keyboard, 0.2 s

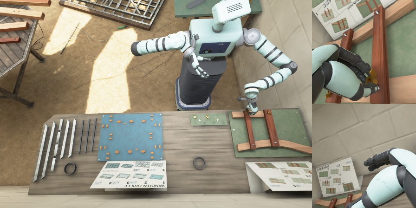R 238 800 506, 91 34 -22, -24 1 -97, 81, tips 13 -10 103, 18 89 104, 3 90 105. L 586 1176 377, -1 100 0, -55 0 83, 8, tips 13 -27 104, 21 -48 105, 5 -47 105. Base. Camera 2136, -5 93 36, 100 5 0

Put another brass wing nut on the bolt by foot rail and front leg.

L> d8 f1 q6 x8
